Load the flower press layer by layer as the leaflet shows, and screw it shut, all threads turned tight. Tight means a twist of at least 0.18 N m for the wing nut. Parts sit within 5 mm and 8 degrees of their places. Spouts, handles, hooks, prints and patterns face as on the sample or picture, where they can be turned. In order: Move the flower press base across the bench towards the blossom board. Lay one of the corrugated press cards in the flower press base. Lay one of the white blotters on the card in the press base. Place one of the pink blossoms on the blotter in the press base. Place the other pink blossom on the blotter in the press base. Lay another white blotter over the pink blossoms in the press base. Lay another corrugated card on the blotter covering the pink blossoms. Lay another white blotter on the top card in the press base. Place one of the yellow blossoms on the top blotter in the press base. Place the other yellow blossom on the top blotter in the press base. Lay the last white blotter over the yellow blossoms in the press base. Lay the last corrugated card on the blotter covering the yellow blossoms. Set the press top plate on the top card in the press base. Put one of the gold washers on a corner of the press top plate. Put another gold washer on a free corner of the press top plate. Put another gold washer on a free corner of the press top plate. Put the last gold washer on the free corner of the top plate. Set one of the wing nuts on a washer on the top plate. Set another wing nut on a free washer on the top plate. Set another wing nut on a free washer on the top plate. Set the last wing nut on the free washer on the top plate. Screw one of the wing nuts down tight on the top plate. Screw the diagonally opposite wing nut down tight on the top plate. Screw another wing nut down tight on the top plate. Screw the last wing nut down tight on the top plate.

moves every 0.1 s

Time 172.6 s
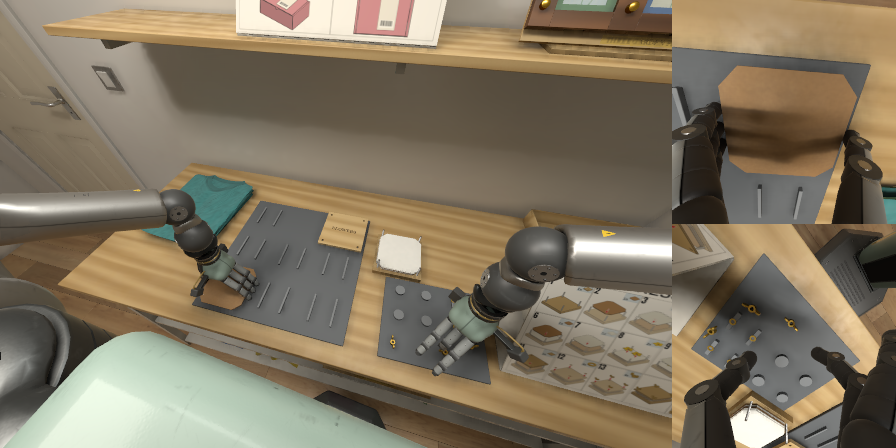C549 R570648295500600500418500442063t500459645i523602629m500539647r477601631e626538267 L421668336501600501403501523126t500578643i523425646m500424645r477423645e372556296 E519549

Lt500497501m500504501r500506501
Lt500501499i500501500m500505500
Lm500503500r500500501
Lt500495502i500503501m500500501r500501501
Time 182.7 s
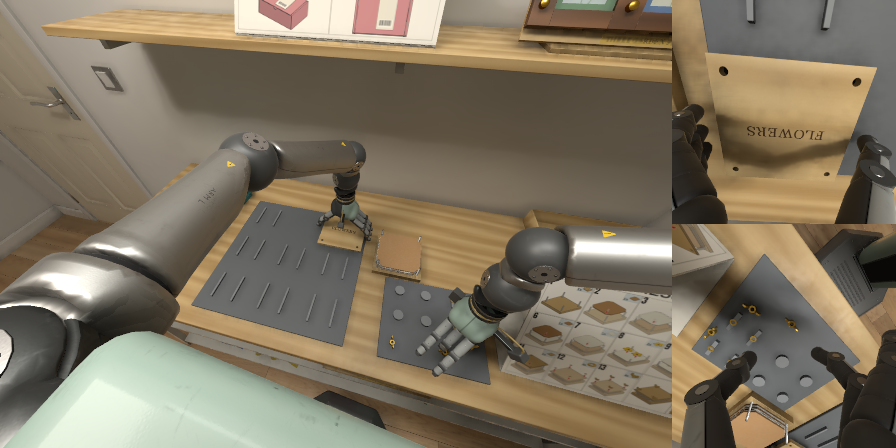C549 R569648294500600500418500442063t500459645i523602629m500539647r477601631e625538267 L508668388501600500403501524126t500592635i523410636m500410636r477410636e463562337 E519549

L499505498
L499501499
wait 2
Lt500497502i500501501m500501501r500502502
Lt500494504i500505503m500505503r500506504
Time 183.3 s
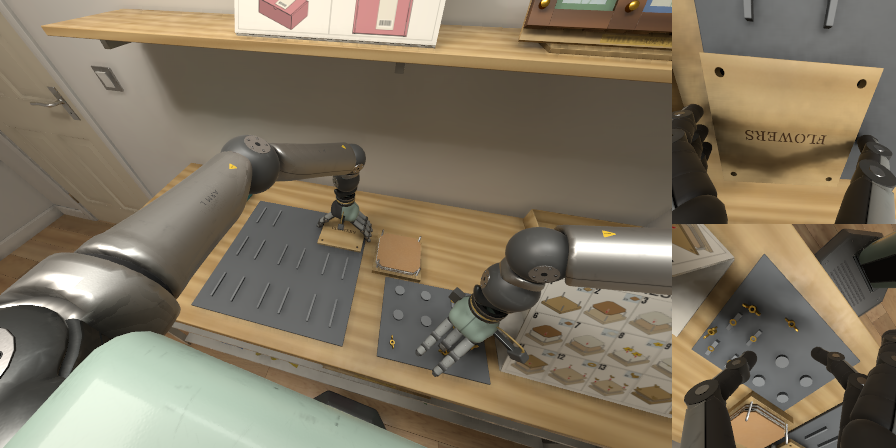C549 R569648295500600500418500442063t500459645i523602629m500539647r477601631e625538267 L508669388501600500403501524126t500591635i523410636m500410636r477410637e463563337 E519549

Lt500494504i500505503r500506504
Li500504503m500504503r500506504
Lt500496503i500503502m500503502r500505503
Lt500496503i500503503m500503503r500505503
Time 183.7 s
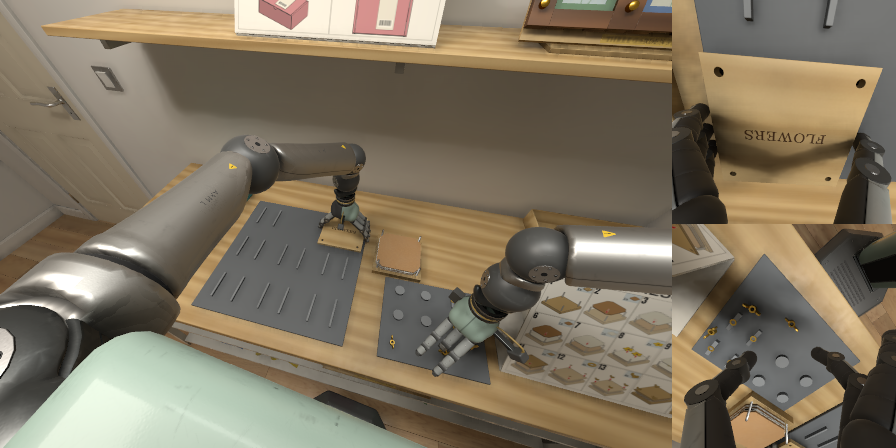C549 R569648295500600500418500442063t500459645i523602629m500539647r477601631e625538267 L508669388501600500403501524126t500587638i523414639m500415639r477416641e463563337 E519549

Lt500501500i500504503m500504503r500501500
Li500504503m500504503
Li500506503m500506503
Li500506503m500501500r500499499
Lt500491505i500501501m500502501r500500501
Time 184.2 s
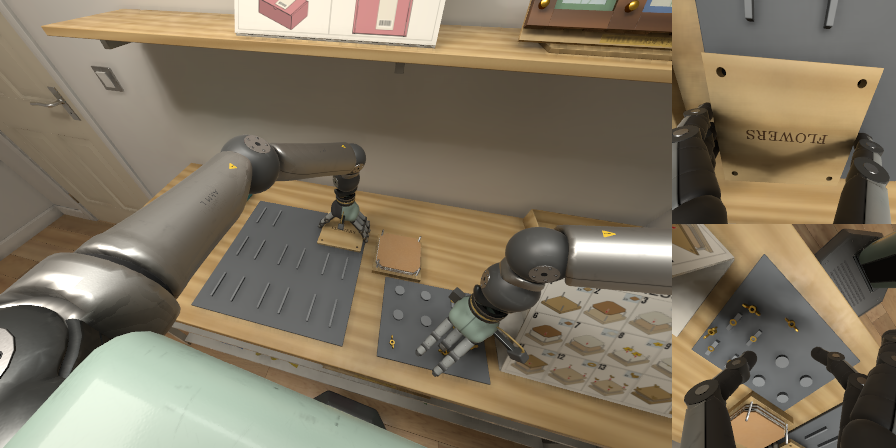C549 R569648295500600500418500442063t500459645i523602629m500539647r477601631e625538267 L508669388501600500403501524126t500588638i523420643m500419643r477418641e463563337 E519549

Lt500485508i500502501m500504502r500503502
Lt500480509i500506502m500508503r500507503
Lt500481508i500509504m500510504r500507503
L500499499i500511504m500511504r500507503
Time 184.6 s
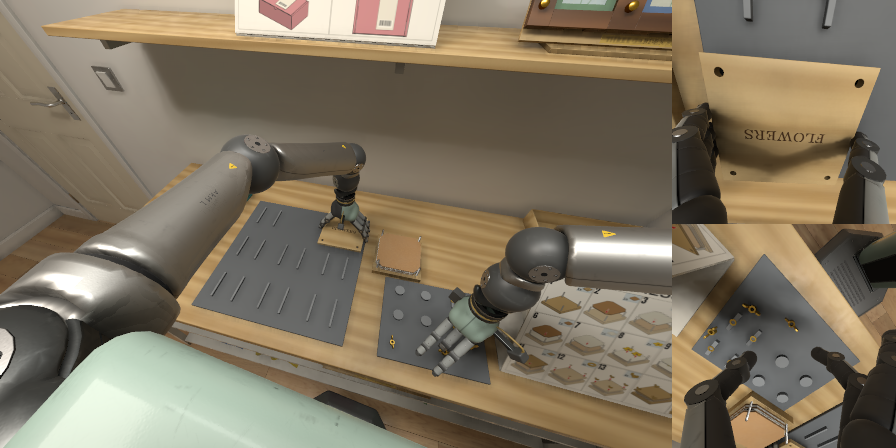C549 R569648295500600500418500442063t500459645i523602629m500539647r477601631e625538267 L508669388501600500403500524126t500584640i523418642m500419642r477418642e463563337 E519549

L500493499m500511505
L500485499t500483507r500507503
L499477499
L500472497
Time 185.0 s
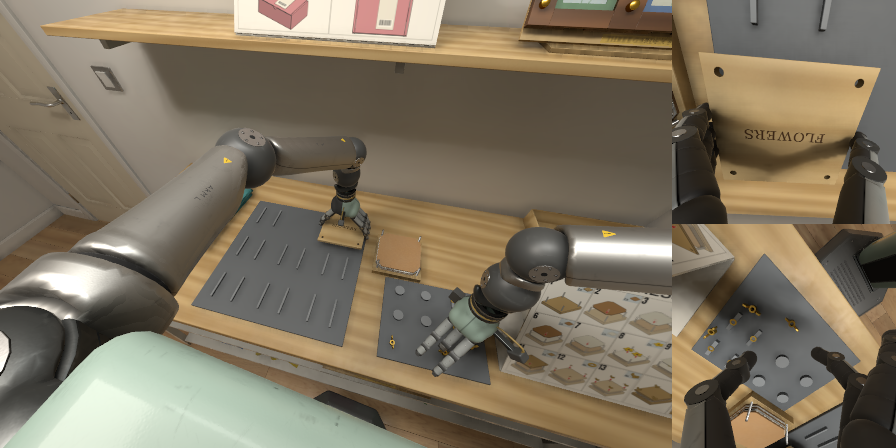C549 R569648294500600500418500442063t500459645i523602629m500539647r477601631e625538267 L508663388501600500403501524126t500584640i523419642m500419642r477418642e461560337 E519549

L507471494
L517475490
L531485485
L540494481
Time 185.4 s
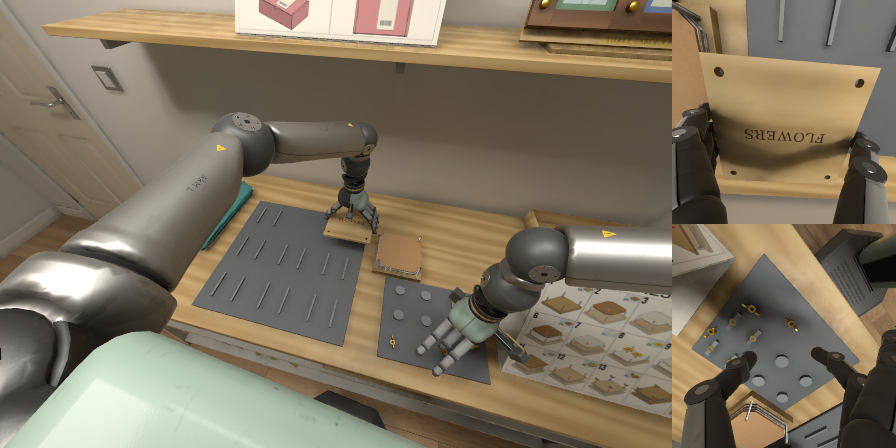C549 R569648295500600500418500442063t500459645i523602629m500539647r477601631e626538267 L516653384501600500403501524126t500584640i523419642m500419642r477419642e464554337 E519549

L544499480
L544499480
L544499479e543504483
L542499480501499499500t500484507m500512505e542504482
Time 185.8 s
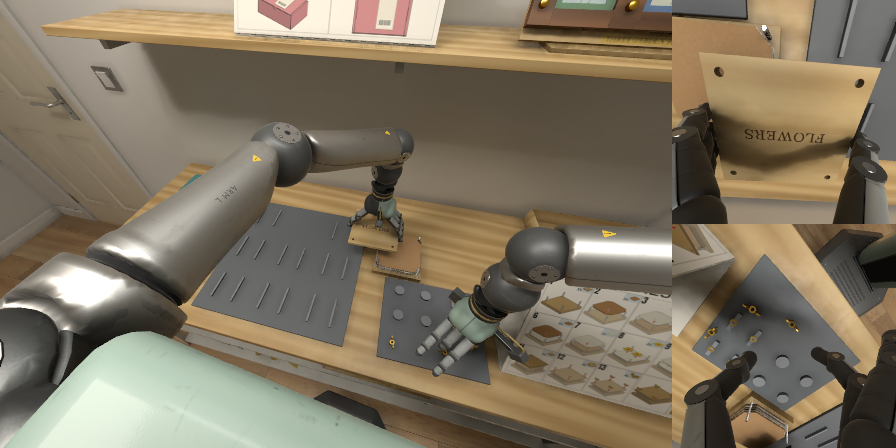C549 R569648294500600500418500442063t500459645i523602629m500539647r477601631e625538267 L533653377501600500403501524126t500584640i523419642m500419642r477419642e480556332 E519549

L540501481e542509478
L536504483e544513474
L526505487500500500500e537514475
L516501492
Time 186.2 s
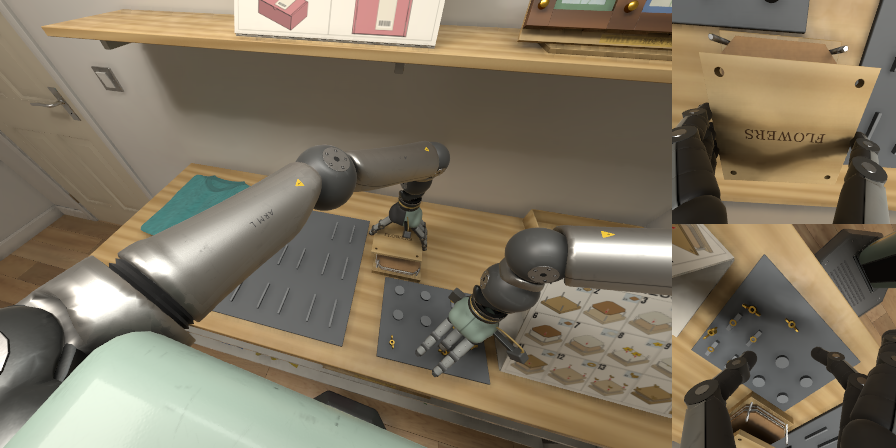C549 R569648295500600500418500442063t500459645i523602629m500539647r477601631e625538267 L552655369501600500403501523126t500584640i523419642m500419642r477419642e497560322 E519549

L506500495
L499499497
hold
hold
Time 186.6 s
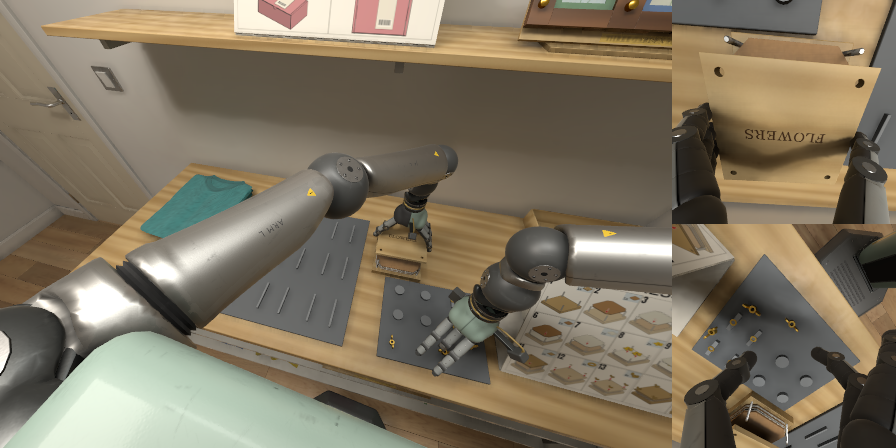C549 R569648295500600500418500442063t500459645i523602629m500539647r477601631e625538267 L554655369501600501403501523126t500584640i523419642m500419642r477419642e500561320 E519549

Lt500485507i500511505r500508504
hold
L496498497
Li500510504m500510504r500506502
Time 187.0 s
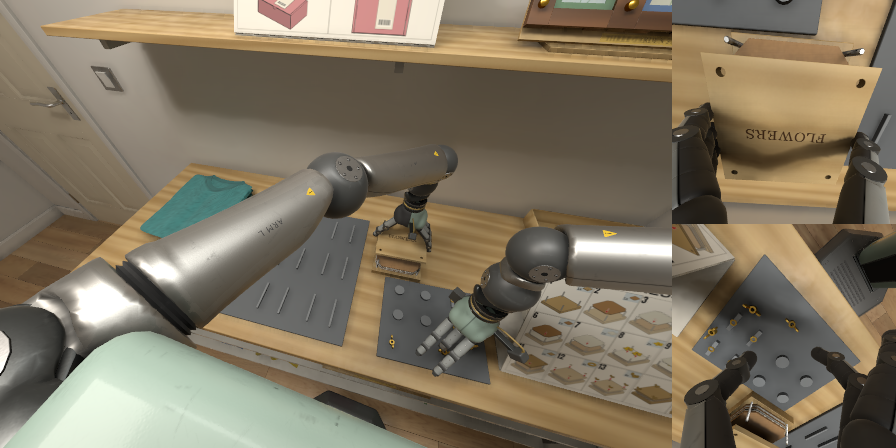C549 R569648295500600500418500442063t500459645i523602629m500539647r477601631e625538267 L554655368501600501403501523126t500585640i523420643m500420643r477420643e499561321 E519549

L496498498
hold
hold
hold
hold
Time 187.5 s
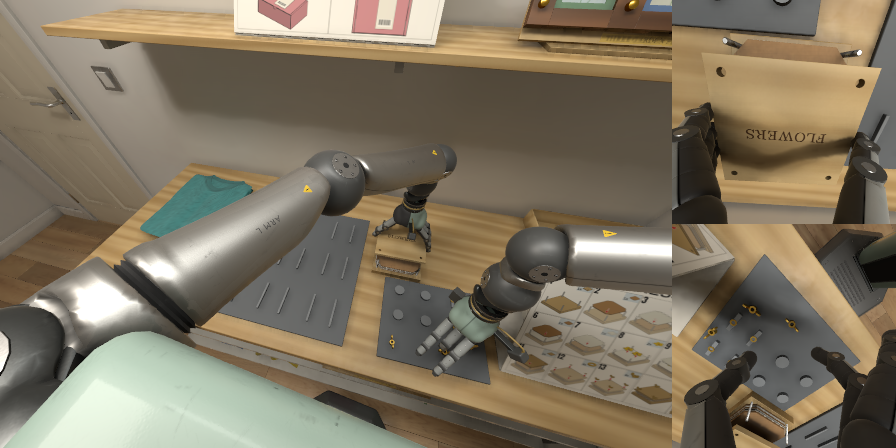C549 R569648295500600500418500442063t500459645i523602629m500539647r477601631e625538267 L553655368501600501403501523126t500585640i523420643m500420643r477420642e498560321 E519549

hold
L496500492
L495500486499500501500
L494500484
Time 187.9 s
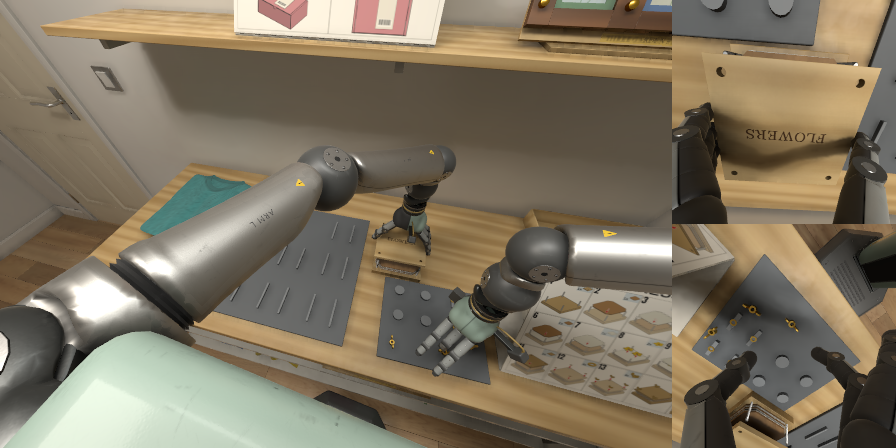C549 R569648295500600500418500442063t500459645i523602629m500539647r477601631e625538267 L553656365500600500403500523126t500585640i523420643m500420643r477420642e496560323 E519549

L495500485499500501500
L496499490
hold
hold
L498499499
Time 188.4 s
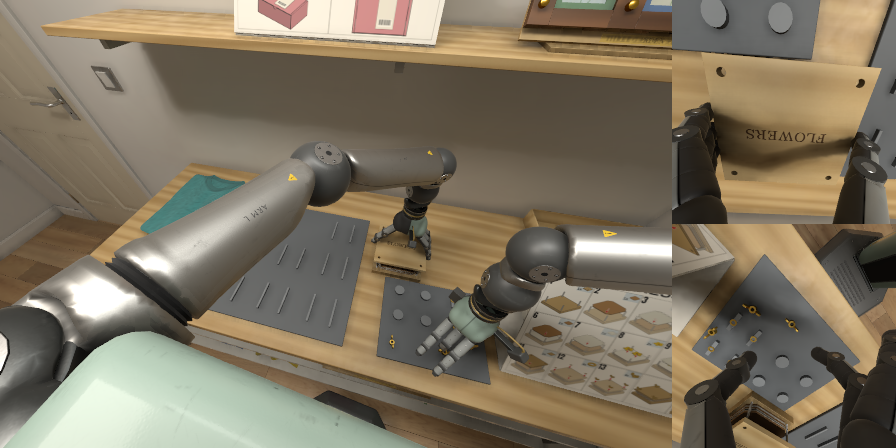C549 R569648295500600500418500442063t500459645i523602629m500539647r477601631e625538267 L552656362500600499403500523126t500585640i523420643m500420643r477420642e493559325 E519549

hold
hold
L498499499
L498499500
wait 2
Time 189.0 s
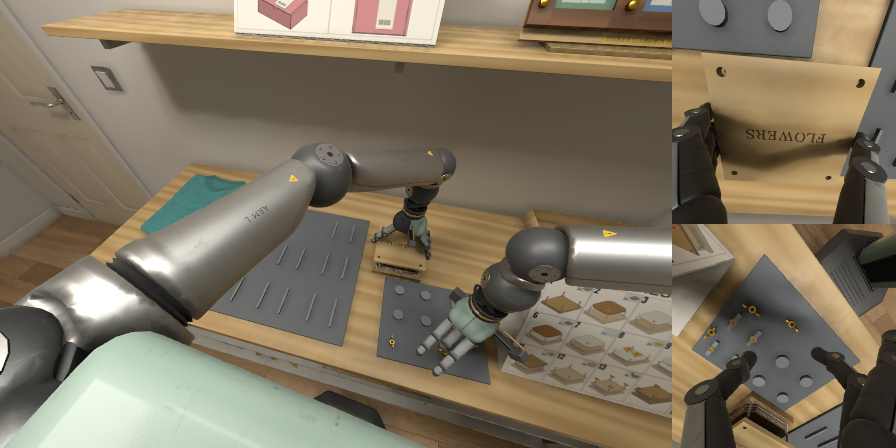C549 R569648295500600500418500442063t500459645i523602629m500539647r477601631e625538267 L552656362500600499403500523126t500585640i523420643m500420643r477420642e494559325 E519549

hold
L498500498
L498502498
L498504499
L498504499
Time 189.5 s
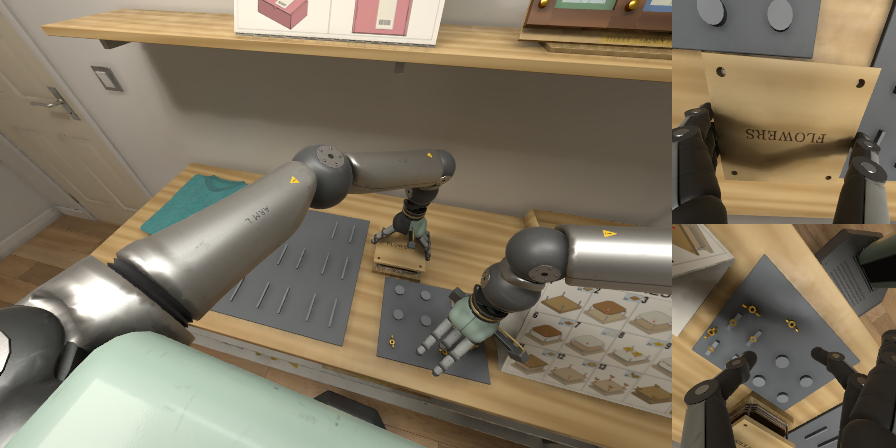C549 R569648295500600500418500442063t500459645i523602629m500539647r477601631e625538267 L552657362500600499403500523126t500585640i523420643m500420643r477420642e494560324 E519549

L498504498
L499504498
L499505498
L498504498
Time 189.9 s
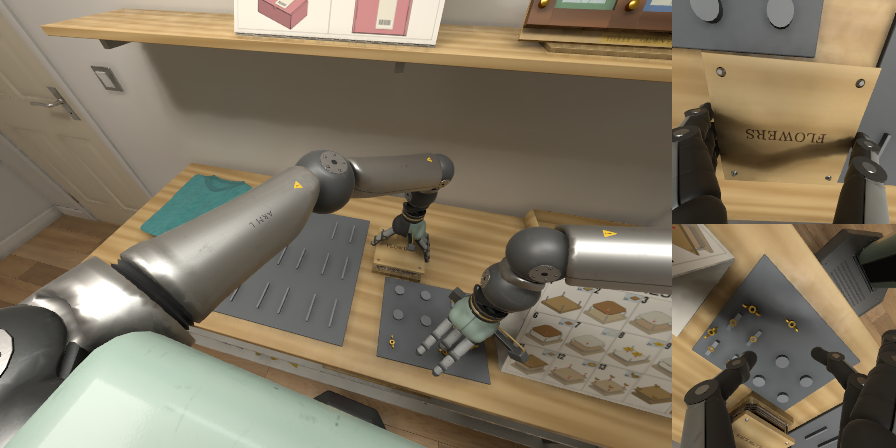C549 R569648295500600500418500442063t500459645i523602629m500539647r477601631e625538267 L552660362499600499403500523126t500585640i523420643m500420643r477420642e495562323 E519549

L498504499
L498504499
L498504498t500485507i500509504m500510504r500507503
L498503498
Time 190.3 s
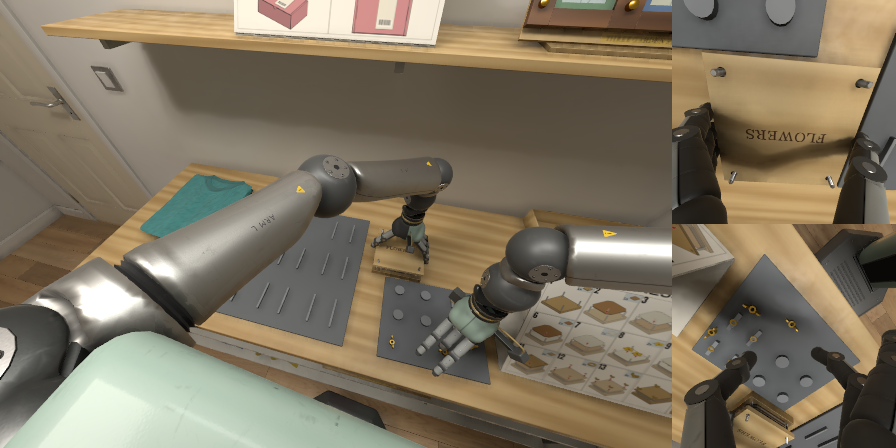C549 R569648295500600500418500442063t500459645i523602629m500539647r477601631e625538267 L552662362500600499403500523126t500585640i523420643m500420643r477420642e496564323 E519549

L498498498
hold
hold
hold
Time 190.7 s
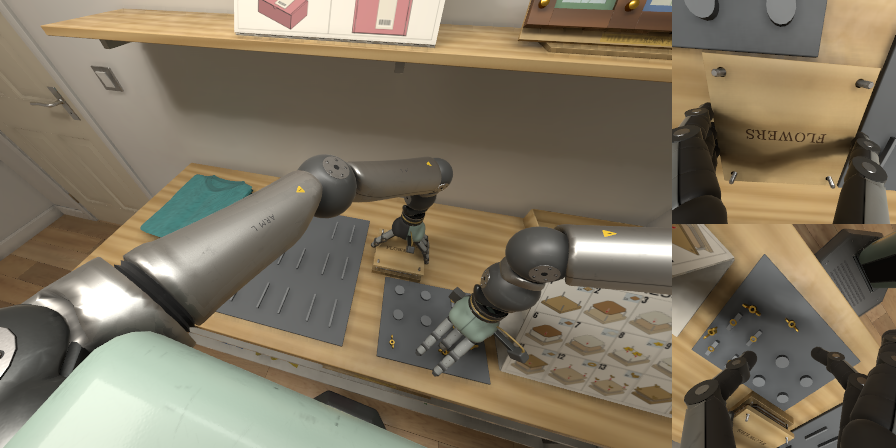C549 R569648295500600500418500442063t500459645i523602629m500539647r477601631e625538267 L552662362500600499403500523126t500585640i523420643m500420643r477420642e496563323 E519549

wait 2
L497499499t500487506i500507503m500509504r500506503
Lt500495502i500503501m500503501r500502501
Lt500501500i500499500m500499500r500500499
Lr500499500
Lt500500499i500499499m500499499r500499499
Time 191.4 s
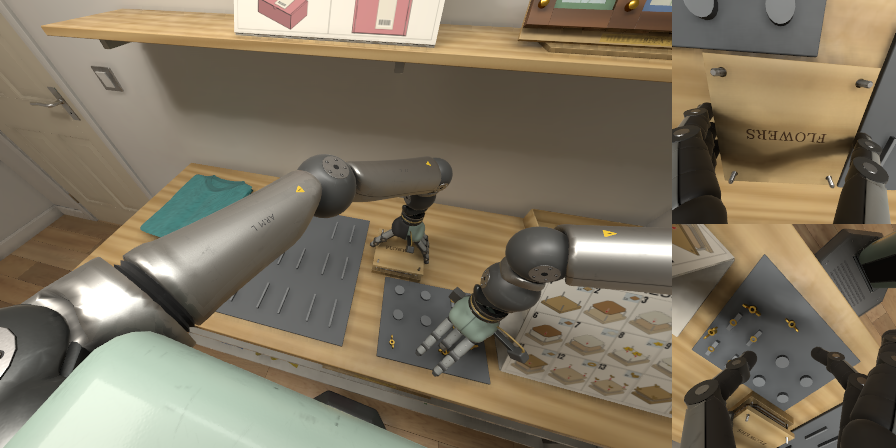C549 R569648295500600500418500442063t500459645i523602629m500539647r477601631e625538267 L552662362500600499403500523126t500588639i523418643m500418643r477419642e495563323 E519549

L498498498t500500499r500499499
L498492498t500502498i500498498m500498498r500498498
L498484499t500506495i500493495m500494495r500493495
L498476499i500492495m500492495r500491495
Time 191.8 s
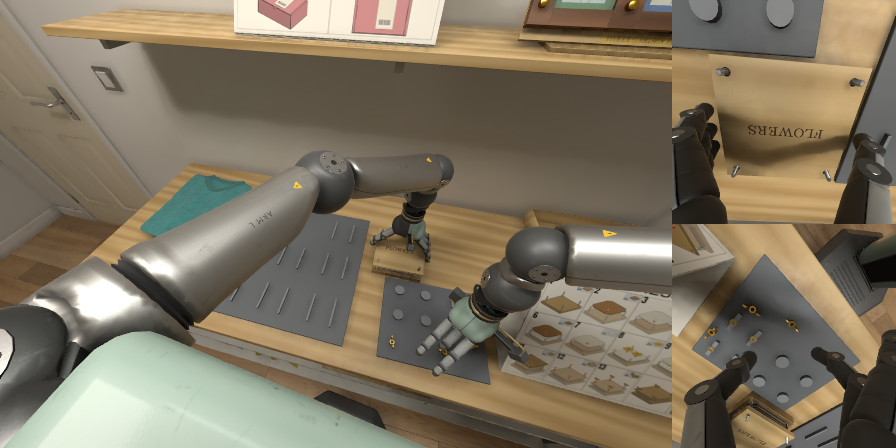C549 R569648295500600500418500442063t500459645i523602629m500539647r477601631e625538267 L552660362499600499403500523126t500588637i523417641m500417641r477417640e494561324 E519549

L497470498t500504497i500494496r500494496
L491471497t500501499r500497499e488476510
L484474495500501500500m500499499e479473514
L469485492500503500500e464477518
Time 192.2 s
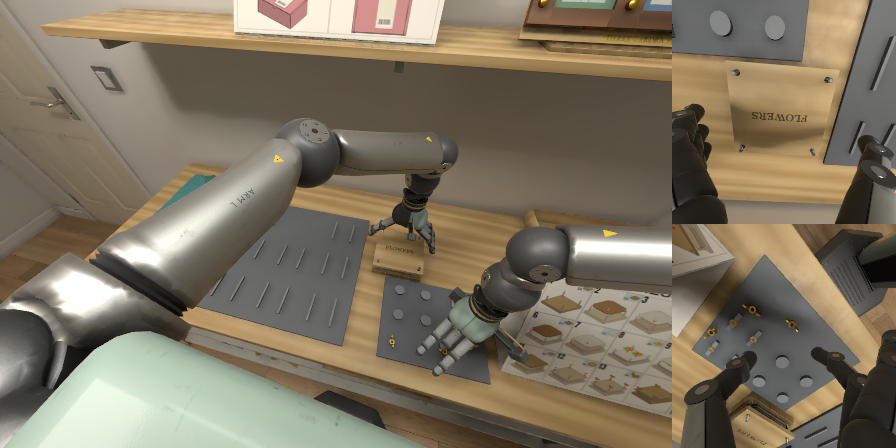C549 R569648295500600500418500442063t500459645i523602629m500539647r477601631e625538267 L549647361500600499403500524126t500592634i523410637m500410637r477410636e487551329 E519549

L455496489500504500500e451484521
L449501488500505500500
L448501487500505500500
L450500486500505500500
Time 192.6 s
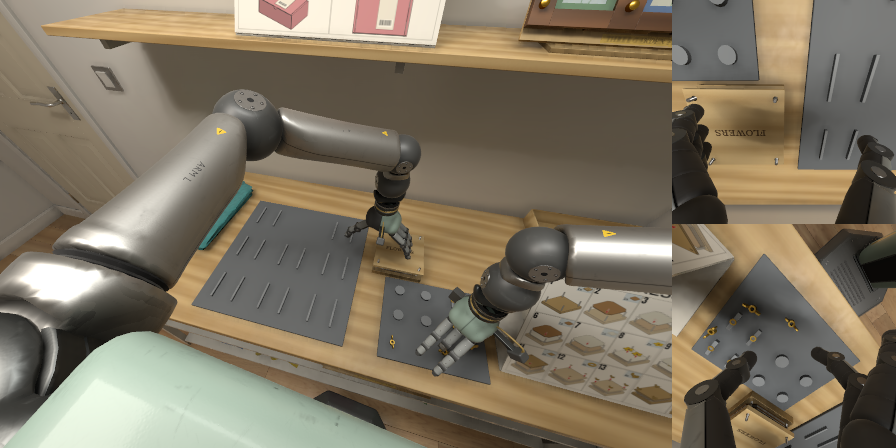C549 R569648295500600500418500442063t500459645i523602629m500539647r477601631e625538267 L532647357500600500404500529126t500592634i523410636m500410636r477410637e464546337 E519549

L450500486499505500500
L451500487499505500500
L450501487500505500500
L453501488500505500500e458494497
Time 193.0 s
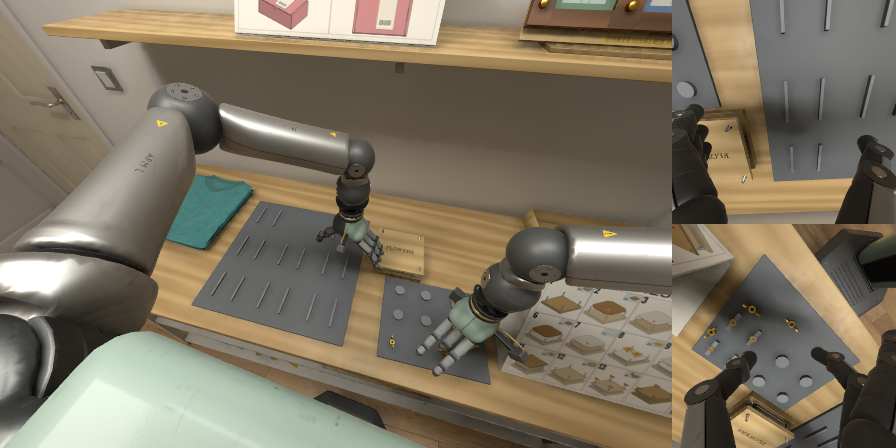C549 R569648295500600500418500442063t500459645i523602629m500539647r477601631e625538267 L510647352500600500407500536126t500592634i523410636m500410636r477410637e441544339 E519549

L457501489499504501500e464496496
L467500491499503501500e472500496
L479500494500502500500e482499496
L490500497e493499498
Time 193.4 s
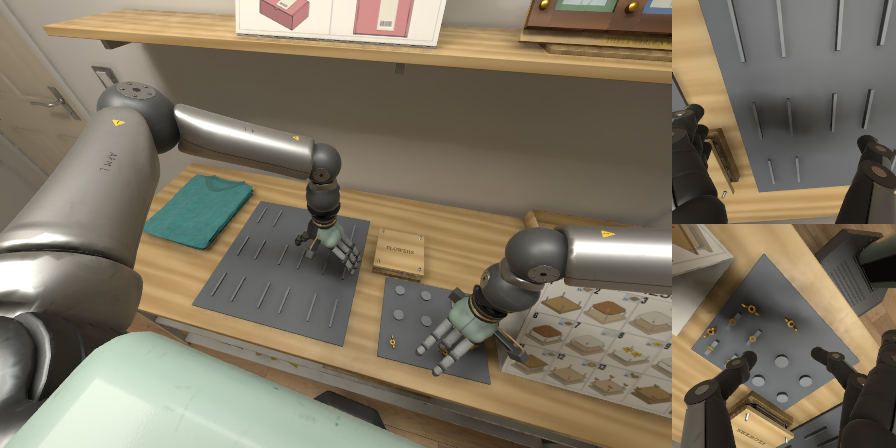C549 R569648295500600500418500442063t500459645i523602629m500539647r477601631e626538267 L493647347501600500409500542126t500592634i523410636m500410636r477410637e428543337 E519549

hold
hold
hold
hold
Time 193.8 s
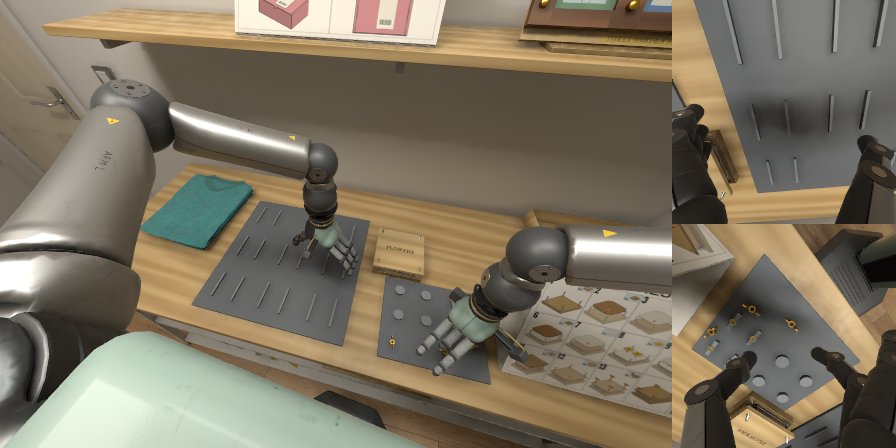C549 R569648295500600500418500442063t500459645i523602629m500539647r477601631e626538267 L492647347500600500409500542126t500592634i523410636m500410636r477410637e427542336 E519549

hold
L500499499
L501499499
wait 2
L500499499
hold
Rt500498500m500502500
Rt500490502m500510502
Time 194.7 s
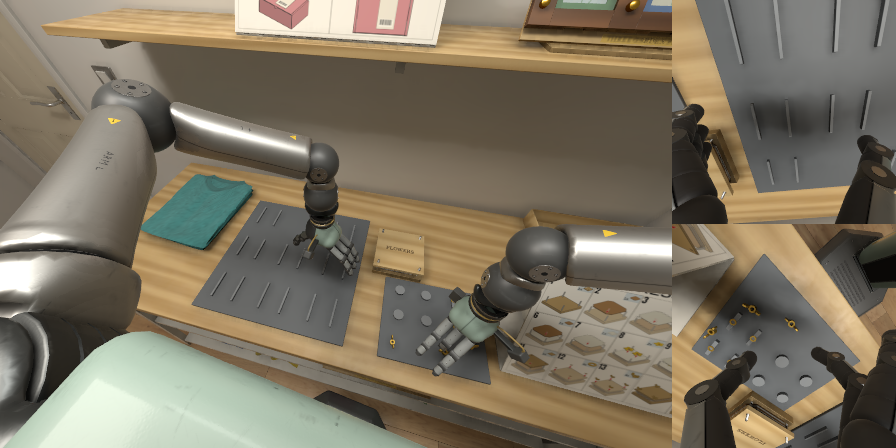C549 R569648295500600500418500442063t500459645i523602629m500539647r477601631e626538267 L493647347500600500409500542126t500592634i523410636m500410636r477410637e428542337 E519549

Rt500478503m500522502
Rt500474501m500529500
Rt500477499m500524498
Rt500486498
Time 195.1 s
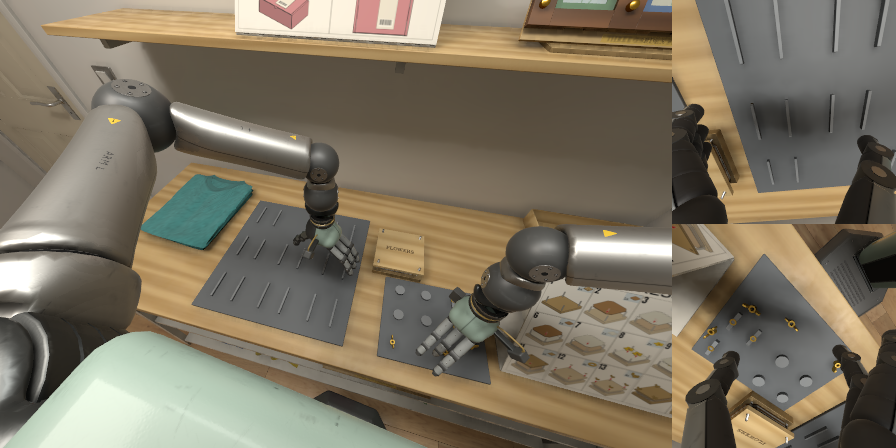C549 R569648295500600500418500442111t500437648i523602629m500565649r477601631e626538267 L493647347500600500409500542126t500592634i523410636m500410636r477410637e428542337 E519549

Rt500491497
Rt500495498
hold
B500501505
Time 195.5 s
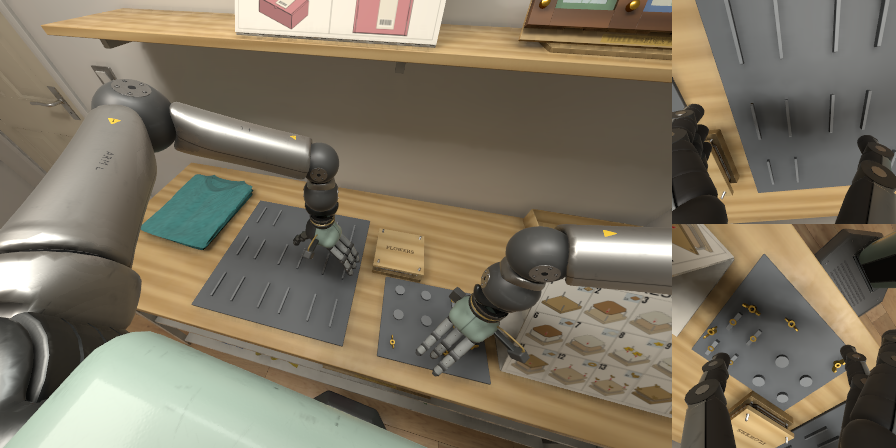C549 R569648295500600500418500442126t500426645i523602629m500574647r477601631e626538267 L493647347500600500409500542126t500592634i523410636m500410636r477410637e428542337 E519549

B499504519
B498508537
B498510548
B498511549
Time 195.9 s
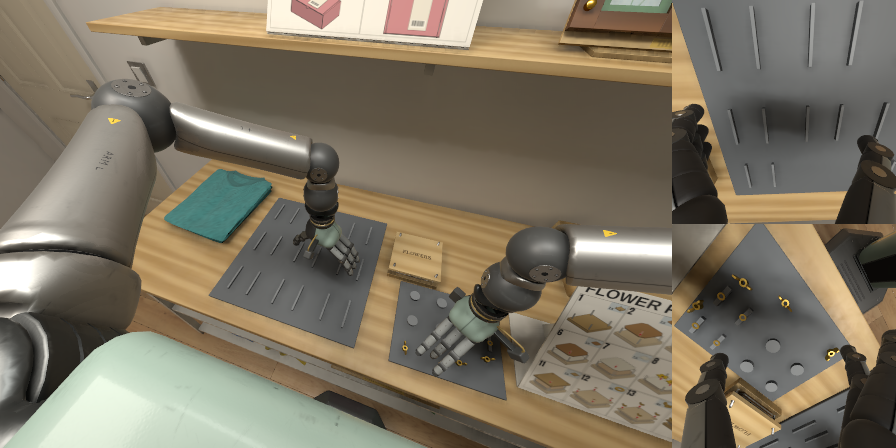C549 R569648295500600500418500442126t500424645i523602629m500574647r477601630e625538267 L492647347500600500409500542126t500592634i523410636m500410636r477410637e427542337 E519549

B499509540
B499505523
hold
hold
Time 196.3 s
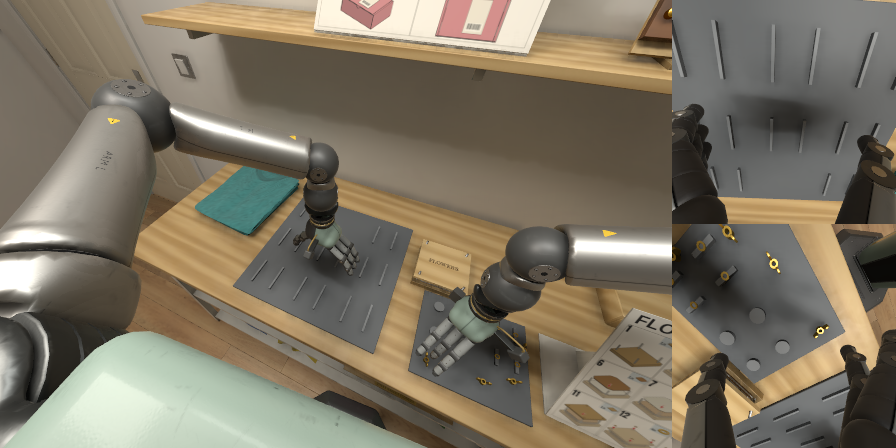C549 R570648294501600500418500442126t500424645i523602629m500574647r477601630e627538266 L494647347501600500409501542126t500592634i523410636m500410636r477410637e429542336 E519549

hold
hold
hold
hold
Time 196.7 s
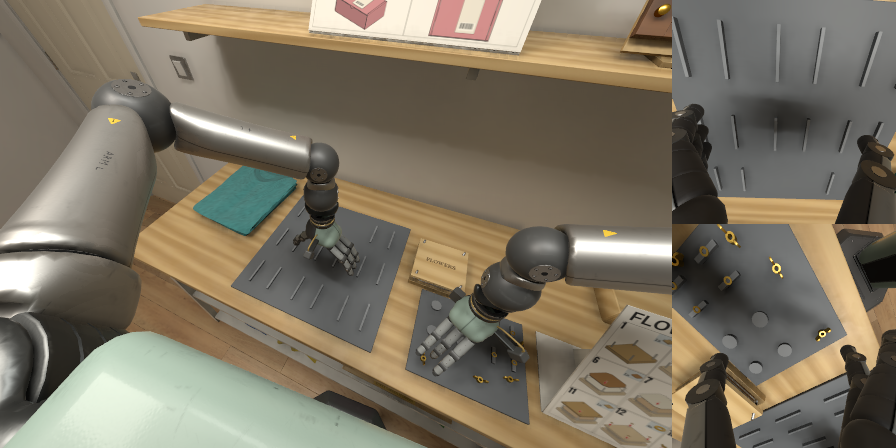C549 R569648295500600500418500442126t500424645i523602629m500574647r477601630e625538267 L493647347500600500409500542126t500592634i523410636m500410636r477410637e427542337 E519549

hold
hold
hold
E491500
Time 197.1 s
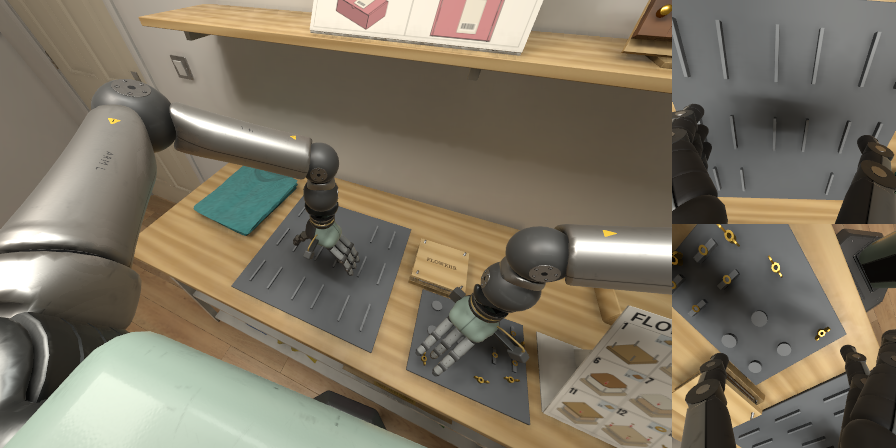C549 R569648295500600500418500442126t500424645i523602629m500574647r477601630e625538267 L493647347500600500409500542126t500592634i523410636m500410636r477410637e427542337 E519549

E467500
E434500
E401500
E378500
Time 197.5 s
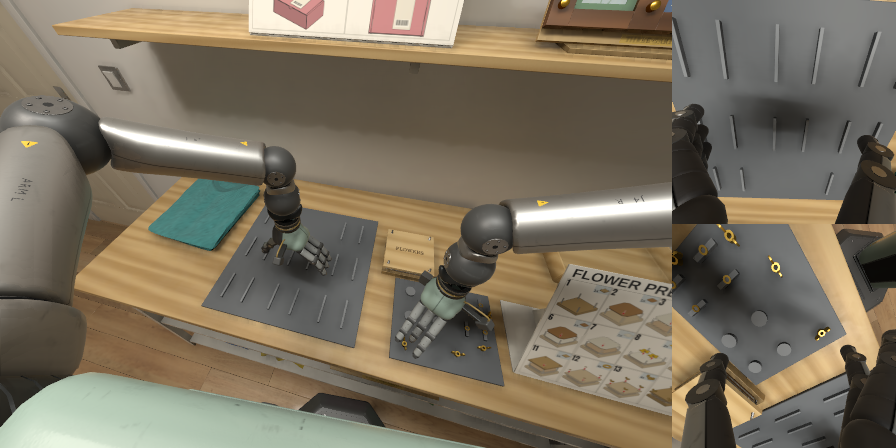C549 R557648305500600500430500429126t500424645i523602629m500574647r477601630e617538288 L473647344500600500403500526126t500592634i523410636m500410636r477410637e410542322 E509549

E368500
E373500
E393500
E426500
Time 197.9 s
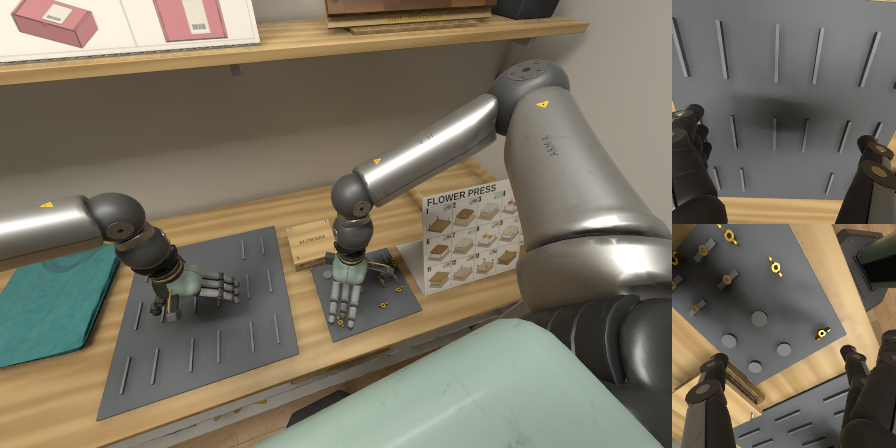C549 R504648324500600500483500401126t500424645i523602629m500574647r477601630e563538344 L412647307500600500406500466126t500592634i523410636m500410636r477410637e373542254 E474549

hold
hold
hold
hold
